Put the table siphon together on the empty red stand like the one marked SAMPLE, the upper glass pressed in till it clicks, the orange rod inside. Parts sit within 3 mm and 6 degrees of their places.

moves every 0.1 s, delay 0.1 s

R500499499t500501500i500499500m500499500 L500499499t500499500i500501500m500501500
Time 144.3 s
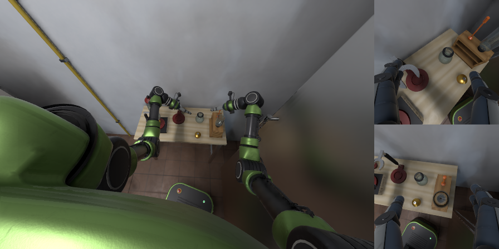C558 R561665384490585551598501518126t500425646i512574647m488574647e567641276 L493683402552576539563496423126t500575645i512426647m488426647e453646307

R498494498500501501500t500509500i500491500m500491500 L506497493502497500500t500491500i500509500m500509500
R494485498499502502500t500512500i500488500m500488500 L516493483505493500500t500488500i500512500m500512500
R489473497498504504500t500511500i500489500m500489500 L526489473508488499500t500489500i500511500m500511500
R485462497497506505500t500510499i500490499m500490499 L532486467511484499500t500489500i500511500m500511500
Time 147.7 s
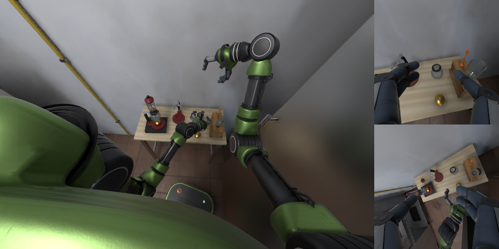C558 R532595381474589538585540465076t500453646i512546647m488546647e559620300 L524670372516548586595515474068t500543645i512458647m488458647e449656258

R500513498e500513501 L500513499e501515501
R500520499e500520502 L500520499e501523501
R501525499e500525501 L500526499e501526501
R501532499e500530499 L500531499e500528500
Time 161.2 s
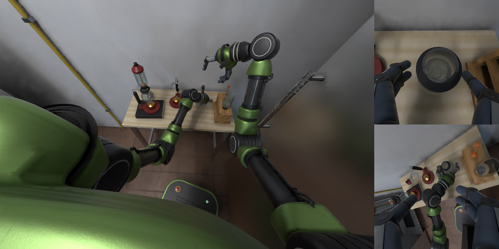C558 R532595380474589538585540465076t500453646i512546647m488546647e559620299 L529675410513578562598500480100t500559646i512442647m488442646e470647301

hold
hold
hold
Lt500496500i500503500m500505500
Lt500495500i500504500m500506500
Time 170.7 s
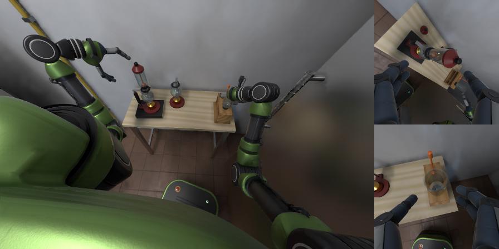C558 R562627371514580558598498480076t500453646i512546647m488546647e564643274 L421588382537583542569445548108t500563645i512438647m488439647e414628318

hold
L500497499
hold
hold
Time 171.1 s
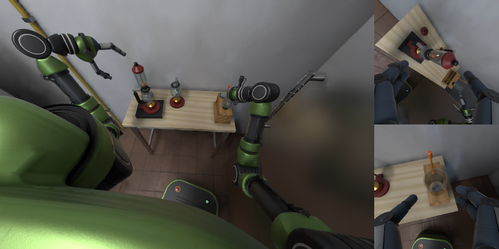C558 R562627371514580558598498480076t500453646i512546647m488546647e564643274 L418586383537583542567445550108t500563645i512438647m488439647e410625319

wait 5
R502510507 L501499498
R504522516501499499500
R506532523
R507536525
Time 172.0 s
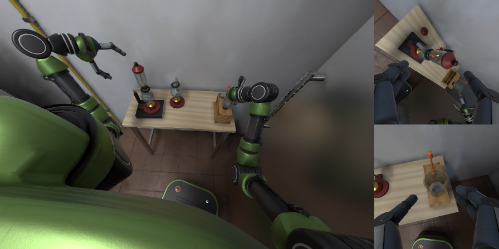C558 R562630373514580558598498480076t500453646i512546647m488546647e564643274 L418586383537583542567445550108t500563645i512438647m488439647e410625319

R506531522
R505525517
R503515510
hold
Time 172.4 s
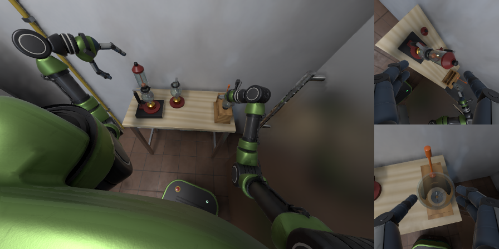C558 R564640381514580559598497481076t500453646i512546647m488546647e564643273 L419586383537583542567445550108t500563645i512438647m488439647e410625319

hold
hold
hold
Rt500504500i500496500m500496500
Rt500505500i500495500m500495500
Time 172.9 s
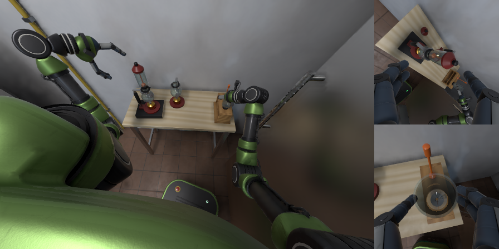C558 R564642382514580559598497481076t500453646i512546647m488546647e564643273 L418586383537583542567445550108t500563645i512438647m488439647e410625319

hold
Rt500505500i500495500m500495500
Rt500505500i500495500m500495500
Rt500505500i500495500m500495500
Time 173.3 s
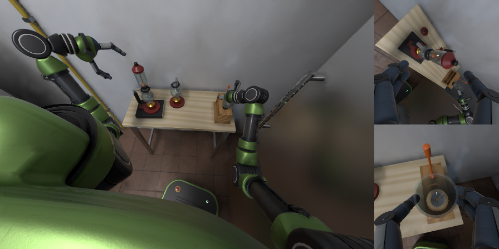C558 R564642382514580559598497481064t500459646i512540647m488540647e564643273 L418586383537583542567445550108t500563645i512438647m488439647e410625319

Rt500505500i500495500m500495500
Rt500505500i500495500m500495500
Rt500505500i500495500m500495500
Rt500501500i500499500m500499500
Rt500515497i500489498m500489498
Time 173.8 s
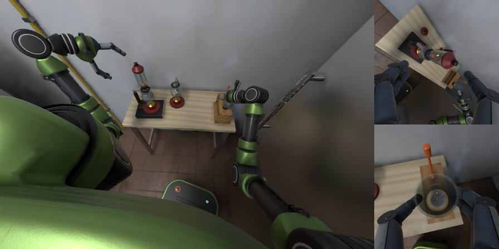C558 R564642382514580559598497481054t500463646i512535647m488535647e564643273 L419586383537583542567445550108t500563645i512438647m488439647e410625319

Rt500529490i500478494m500478494
R501497499t500539483i500469490m500469490
R501485499t500537485
R501470499i500468490m500467490
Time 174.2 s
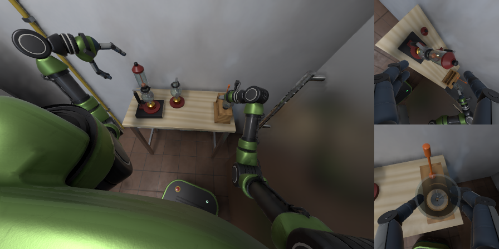C558 R564642382514580559598497481050t500467644i512534646m488535647e564643273 L418586383537583542567445550108t500563645i512438647m488439647e410625319

R500457499
R500451498
R500449498
R499451499
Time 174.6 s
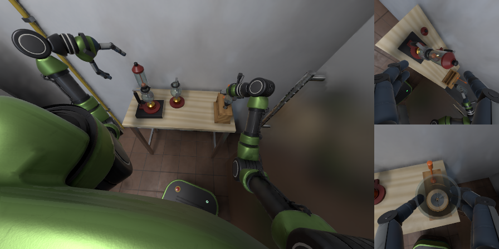C558 R564630382514579559598497481050t500467644i512534646m488535647e564640278 L418586383537583542567445550108t500563645i512438647m488439647e410625319

R491460502500498501500
R481469507500496501500
R465475513500494500500
R453475518500493500500
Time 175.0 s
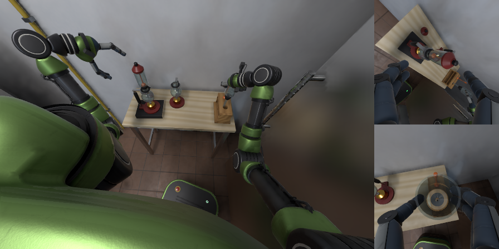C558 R561618384512580559598498483050t500467644i512534646m488535647e565634286 L418586382537583542567445550108t500563645i512438647m488439647e410625319

R443474522500493500500
R439472523500492500500
R437471523501492500500
R436470521501491500500
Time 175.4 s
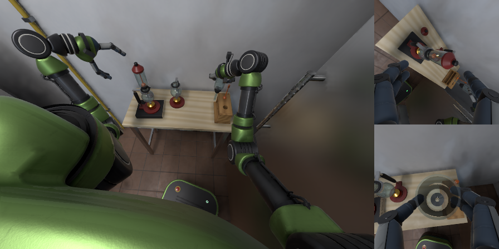C558 R543610391508580560600497491050t500467644i512534646m488535647e558627294 L418586382537583542567445550108t500563645i512438647m488439647e410625319

R436470520501491500500
R436470520500491501500
R436472520500491501500
R435474521500491501500
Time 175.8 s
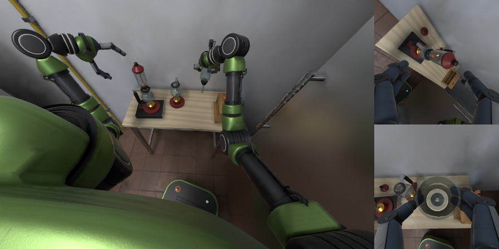C558 R523601398502580560600498500050t500467644i512534646m488535647e549617301 L419586382537583542567445550108t500563645i512438647m488439647e410625319

R434478522501492500500
R434483524501494500500
R434489527501496500500
R436494529
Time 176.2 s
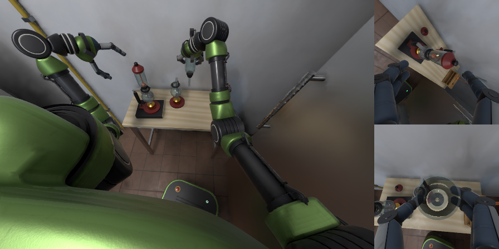C559 R502595406497580560600498508050t500467644i512534646m488535647e539604307 L419586382537583542567445550108t500563645i512438647m488439647e410625319

R442499527
R452501523501501501500
R468502515
hold
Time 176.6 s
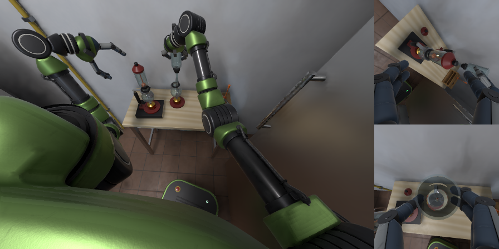C559 R484594415497580560600498509050t500467644i512534646m488535647e529591310 L419586382537583542567445550108t500563645i512438647m488439647e411625319

hold
hold
hold
hold
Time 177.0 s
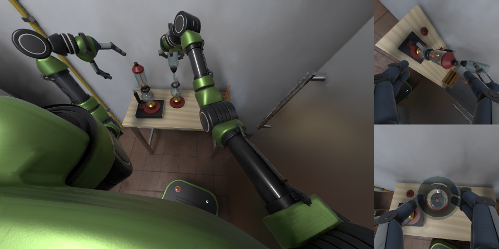C559 R481595416497580560600498508050t500467644i512534646m488535647e527588310 L419585382537583542567445550108t500563645i512438647m488439647e411625319

hold
hold
hold
R502498498
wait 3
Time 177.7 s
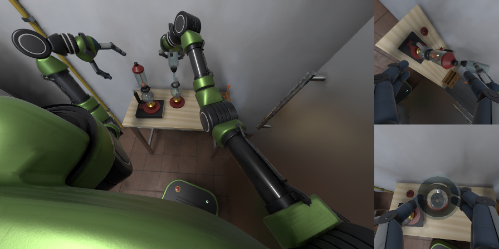C559 R482595416496580560600498508050t500467644i512534646m488535647e527588310 L419586382537583542567445550108t500563645i512438647m488439647e411625319

R500504499499500498500
R499511499498500496500
R499524499
R499535498
R500544498
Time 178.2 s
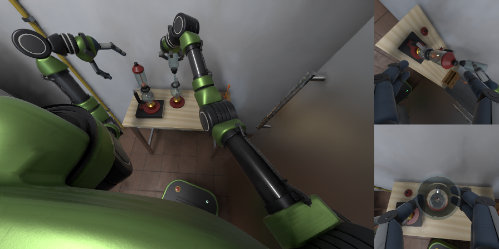C559 R481598416499581559600495508050t500467644i512534646m488535647e526587310 L419586382537583542567445550108t500563645i512438647m488439647e411625319

R501546498
R501540498
R501531498
R500524498
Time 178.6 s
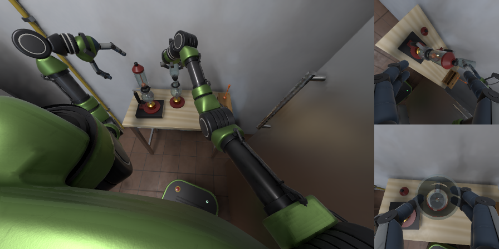C559 R481612416499581559600495508050t500467644i512534646m488535647e527594308 L419586382537583542567445550108t500563645i512438647m488439647e411625319

R500520498
R501518498
R501516498
R501513498
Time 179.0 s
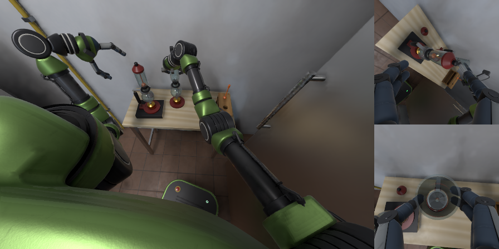C559 R481619416499581559600495508050t500467644i512534646m488535647e528598307 L419586382537583542567445550108t500563645i512438647m488439647e411625319

R501514498
R501515498
R501514498
R501509498t500536485m500468490
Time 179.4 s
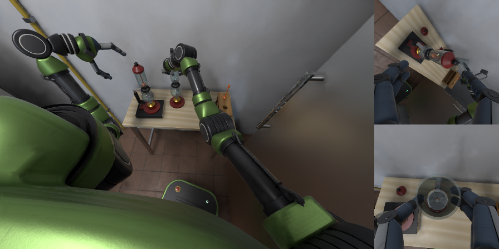C558 R481621417499580560600495508050t500467644i512534646m488535646e528599307 L419585383537583542567445549108t500563645i512438647m488439647e411625320

R501503499
R501498498
R501494498
R501493498
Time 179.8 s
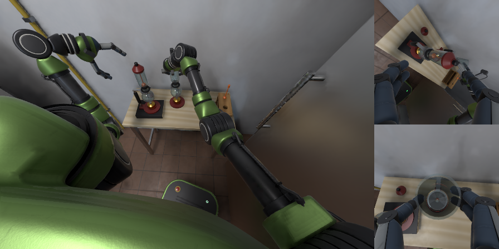C558 R481621417499580559600495508050t500467644i512534646m488535646e528599307 L419586383537583542567445550108t500563645i512438647m488439647e411625319

hold
hold
hold
hold
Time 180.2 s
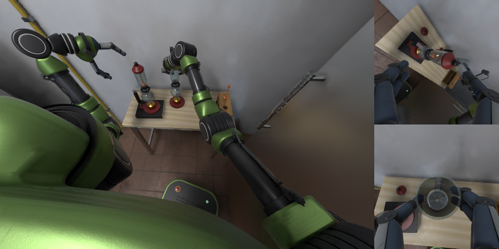C559 R481619416499581559600495508050t500467644i512534646m488535647e528598306 L419585382537583542567445550108t500563645i512438647m488439647e411625319

R501498498
R501499498
R501501498
R500502498
R500502498
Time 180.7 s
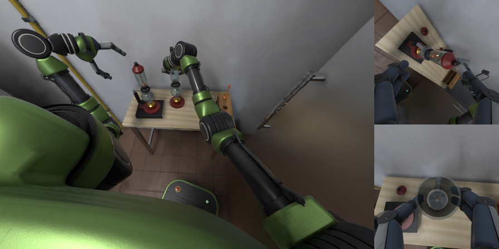C559 R481619416499581559600495508050t500467644i512534646m488535647e528598306 L419586382537583542567445550108t500563645i512438647m488439647e411625319

hold
hold
hold
hold
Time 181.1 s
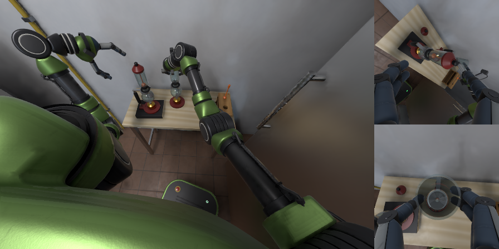C559 R481620416499581559600495508051t500467644i512535647m488535647e528598306 L419586382537583542567445550108t500563645i512438647m488439647e411625319

Rt500519495i500483497m500483497
Rt500501500i500499500m500499500
Rt500499500i500501500m500501500
Rt500498500i500503500m500503500
Rt500497500i500503500m500503500
Rt500492500i500507500m500507500
Rt500489501i500509500m500509500
Rm500507500
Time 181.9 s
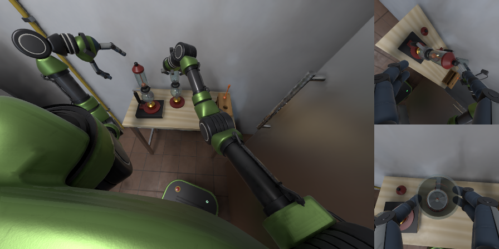C559 R481620416499581559600495508063t500460644i512541647m488541647e528598306 L419586382537583542567445550108t500563645i512438647m488439647e411625319

hold
hold
R501493493
R501482485
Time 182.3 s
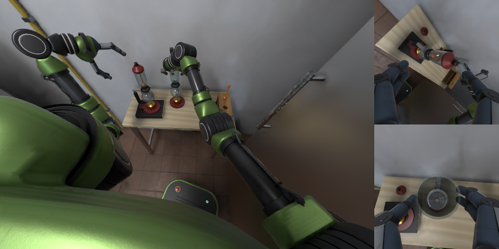C559 R481620416499581559600495508076t500453645i512546647m488546647e527598306 L419586382537583542567445550108t500563645i512438647m488439647e411625319

R501472478
R502468475500499500500
R510472475500497500500
R525481475500493499500
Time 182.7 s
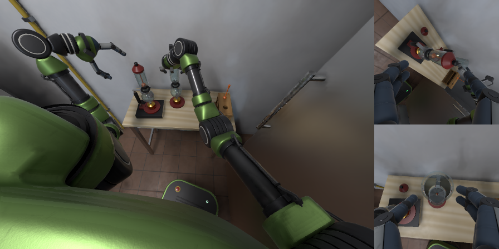C558 R481612411499581559599495509076t500453645i512546647m488546647e527602305 L419586382537583542567445550108t500563645i512438647m488439647e411625319

R543491475500491498500 L501499499
R558498476502490496500
R567506480504492493500
R571513487505494490500
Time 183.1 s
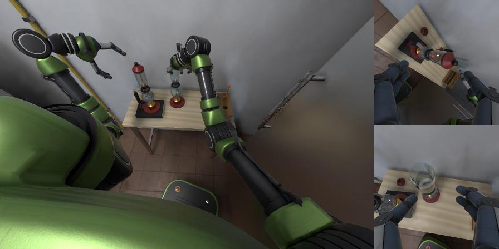C558 R494609403495580560598492518076t500453645i512546647m488546647e533608303 L419586382537583542567445550108t500563645i512438647m488439647e411625319

R572518494506496489500
R573520499506498489500
R574520502506500490500
R574518502506502490500
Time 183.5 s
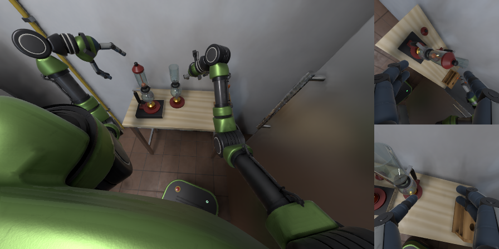C558 R516615402501576565596480521076t500453645i512546647m488546647e543618300 L419586382537583542567445550108t500563645i512438647m488439647e410625319

R574515501506503491500
R574514499505503492500
R574513498505504492500
R575512498505504492500
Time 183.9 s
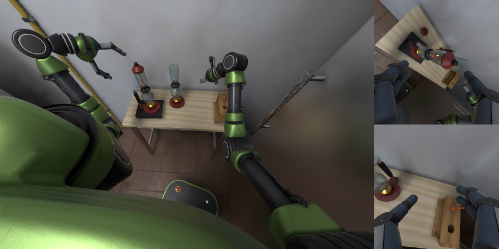C558 R539620403510571570594470517076t500453645i512546647m488546647e553624296 L419586382537583542567445550108t500563645i512438647m488439647e410625319

R569511498506505492500
R560509498506506492500
R544507497506505493500
R526503498
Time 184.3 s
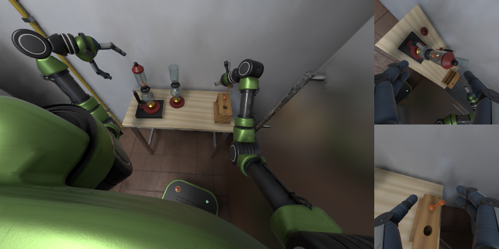C558 R560623403519566573592461510076t500453645i512546647m488546647e561628292 L419586382537583542567445550108t500563645i512438647m488439647e410625319

R512501498502502498500
hold
hold
hold
R500508499t500509500i500492500m500492500
